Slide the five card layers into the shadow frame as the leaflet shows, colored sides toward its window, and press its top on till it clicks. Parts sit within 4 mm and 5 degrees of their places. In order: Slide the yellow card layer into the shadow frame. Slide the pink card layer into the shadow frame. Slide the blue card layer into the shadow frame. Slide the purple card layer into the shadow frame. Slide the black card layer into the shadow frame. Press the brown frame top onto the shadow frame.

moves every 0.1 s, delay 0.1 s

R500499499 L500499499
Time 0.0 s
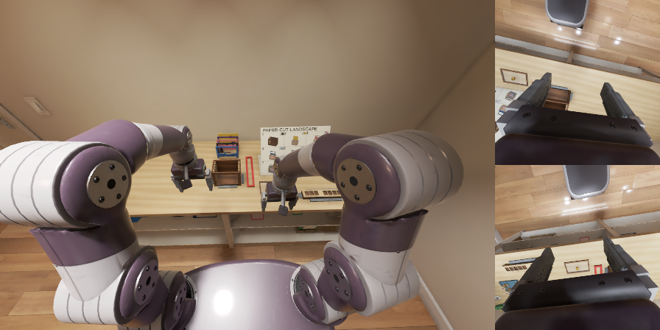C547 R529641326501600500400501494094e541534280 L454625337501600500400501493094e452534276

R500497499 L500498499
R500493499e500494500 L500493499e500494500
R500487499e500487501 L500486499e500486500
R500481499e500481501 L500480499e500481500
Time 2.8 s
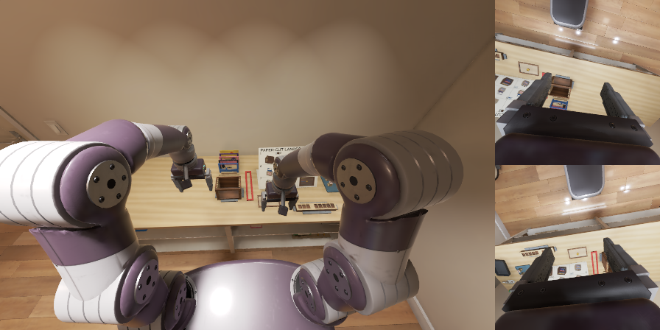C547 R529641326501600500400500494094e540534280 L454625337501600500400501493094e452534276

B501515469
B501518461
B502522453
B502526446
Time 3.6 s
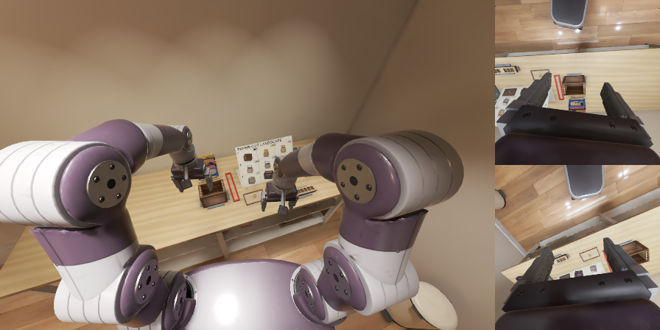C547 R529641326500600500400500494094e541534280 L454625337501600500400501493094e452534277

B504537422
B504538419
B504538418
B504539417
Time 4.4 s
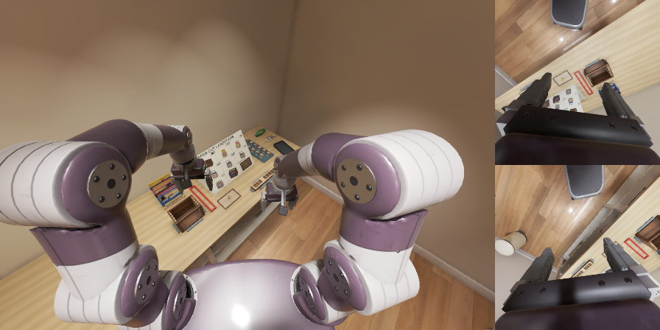C547 R529641326501600500400501494094e541534280 L454625337501600500400501493094e452534277

B504535427
B503533432
B503530437
B503526442
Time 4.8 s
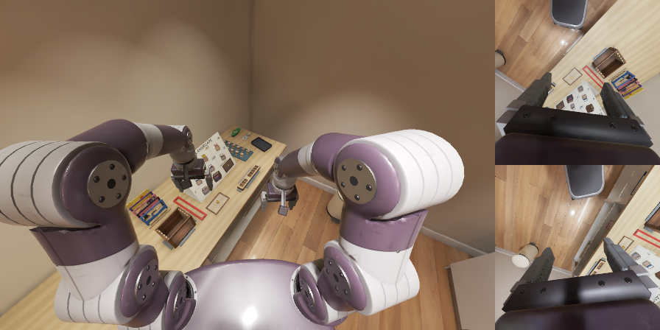C547 R529641326501600500400501494094e541534280 L454625337501600500400501493094e453534277

B502523449
B501520457
B501517465
B501513472
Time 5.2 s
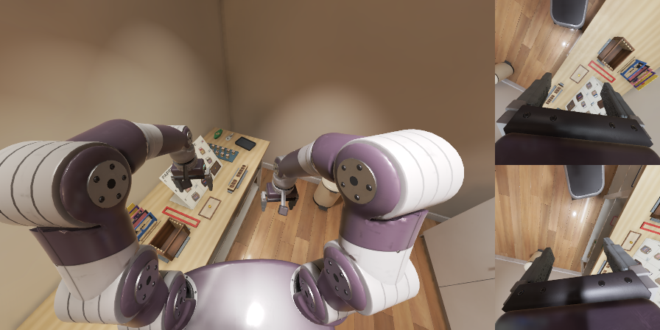C547 R529641326501600500400501494094e541534280 L454625337501600500400501493094e452534276

B501509480
B500505489
hold
B500501499
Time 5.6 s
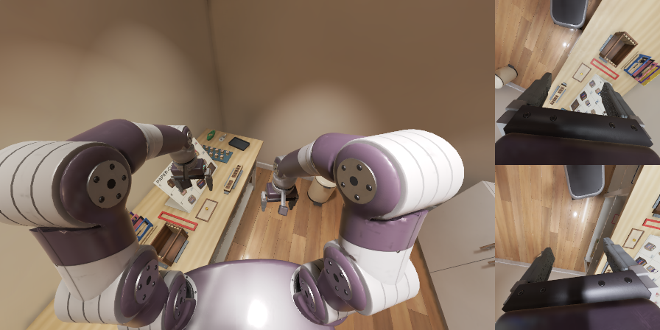C547 R529641326501600499400501494094e541534279 L454625337501600500400501493094e453534276

B500501498
B500502496
B500503495
B500504493
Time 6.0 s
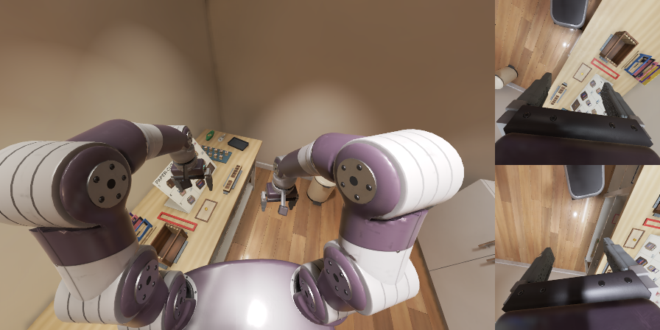C547 R529641326501600500400501494094e541534280 L454625337501600500400501493094e452534276

B500504491
B501504490
B501505489
B500506488
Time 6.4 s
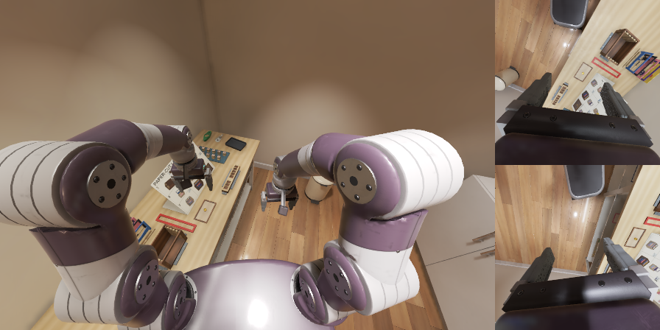C547 R529641326501600500400501494094e541534280 L454625337501600500400501493094e452534276

B500507486
B500507485
B500507485
B501507484
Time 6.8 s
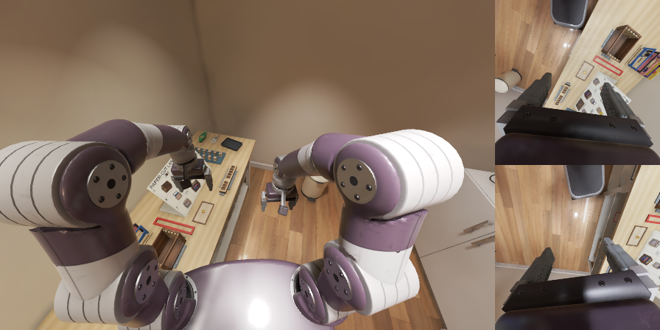C547 R529641326501600500400501494094e541534280 L454625337501600500400501493094e452534276

B501508483
B500508483
B500508483
B501508482
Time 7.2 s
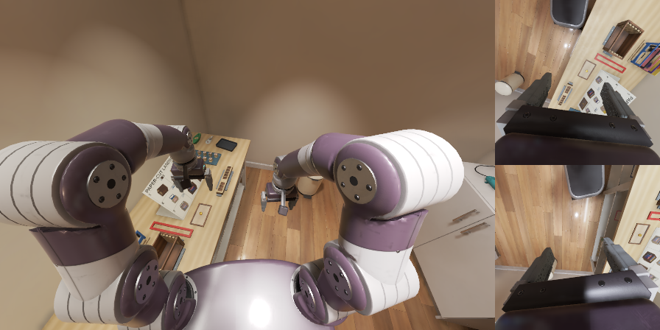C547 R529641326501600499400501494094e541534279 L454625337501600500400501493094e452534276

B501509482
B500509482
B500508483
B500508483
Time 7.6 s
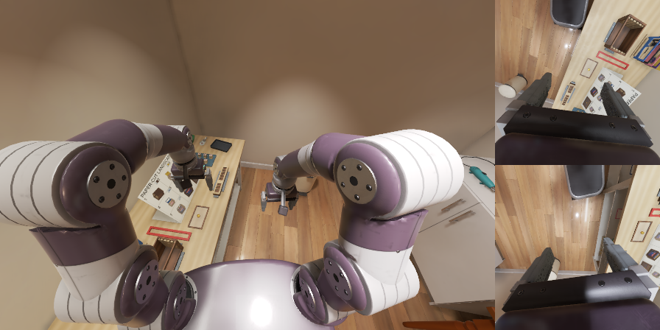C547 R529641326501600500400501494094e541534279 L454625337501600500400501493094e452534276

B500508483
B501508484
B501507485
B500507485
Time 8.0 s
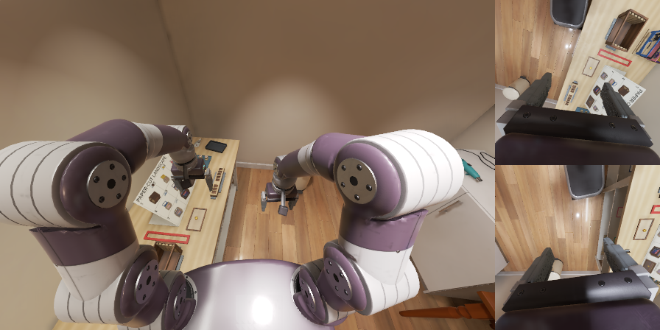C547 R529641326501600500400501494094e541534280 L454625337501600500400501493094e452534276

B500506486
B500506488
B500505489
B500505490
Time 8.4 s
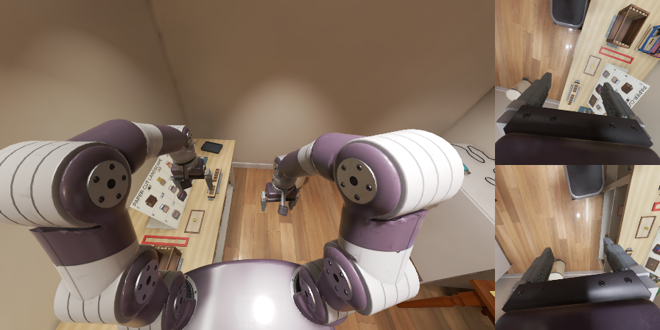C547 R529641326501600500400501494094e541534280 L454625337501600500400501493094e452534276

B501504491
B501503492
B500503494
B500502496
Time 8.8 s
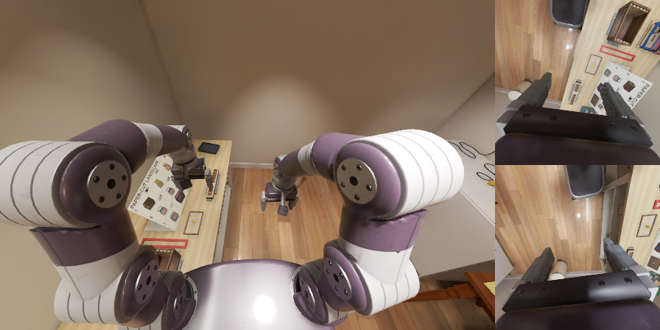C547 R529641326501600499400501494094e541534279 L454625337501600500400501493094e452534276

B500501497
hold
hold
hold
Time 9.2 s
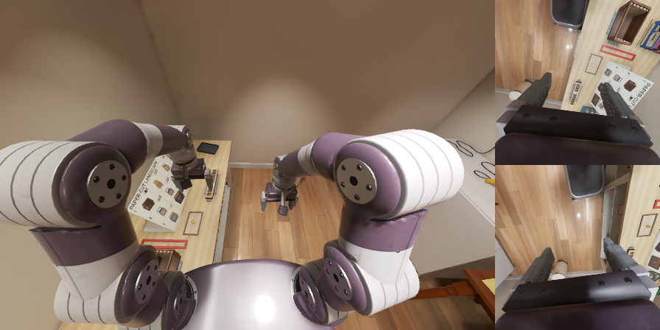C547 R529641326501600500400501494094e541534280 L454625337501600500400501493094e452534276

hold
hold
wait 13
L486507494500500500496
L472516489500501500491
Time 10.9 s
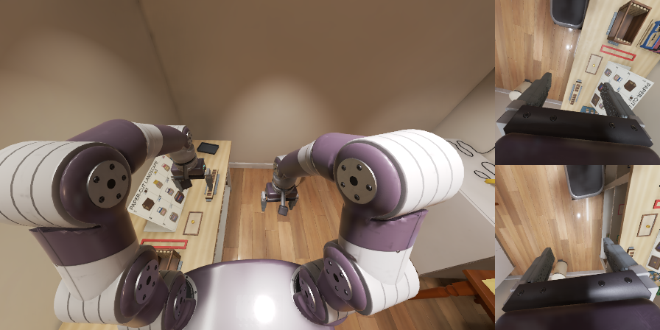C547 R529641326501600500400501494094e541534279 L452626336501600500400501493090e451534276

L461522486
L455525484500501500495
L453527483500501501500
L453527483500501501495
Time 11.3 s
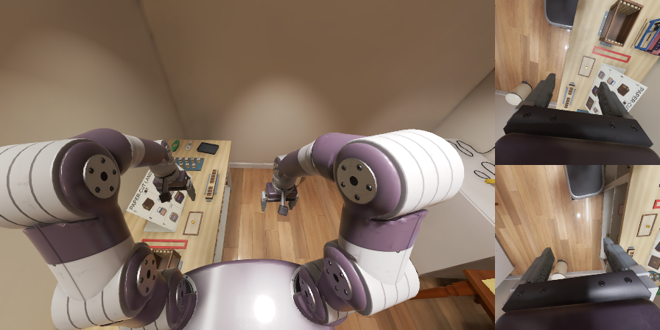C547 R529641326501600500400501494094e541534280 L434637331502600500400502495080e446535278

L454527482500502501500
L454527482500502501494
L453526483
L453527483500501502495
